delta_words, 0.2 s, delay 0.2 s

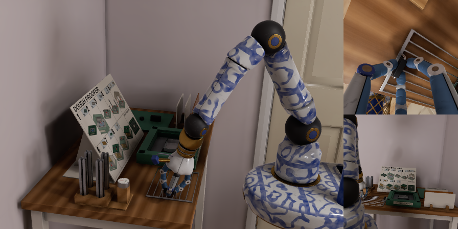R 22 731 1202, -28 95 12, 19 -6 98, 19, tips 0 -15 147, 16 10 148, -16 10 148. Base. Camera 767, 1 36 93, 100 -4 0

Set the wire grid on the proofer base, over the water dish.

R close 18t500526488i489482491m511483492 B500500500
